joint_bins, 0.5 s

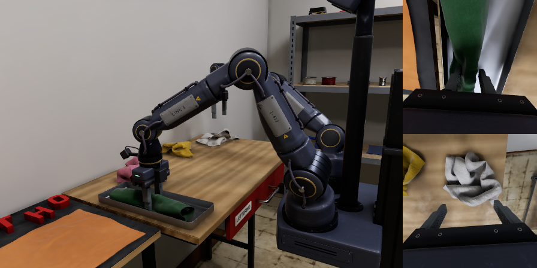R joints -1 50 -11 26 -11 102 -10, 623 -322 951, -1 0 -100, 1 -100 0, 100. L joints 0 24 -29 91 -8 60 -21, 448 409 818, 0 0 -100, 2 -100 0, 37. Torso joints 358. Base. Camera -106 1013 1219, 52 -82 -24, -85 -53 -3

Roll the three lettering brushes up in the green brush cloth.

128 128 128 128 128 128 128 233 124 123 128 124 126 137 131 103 128 128 128 128
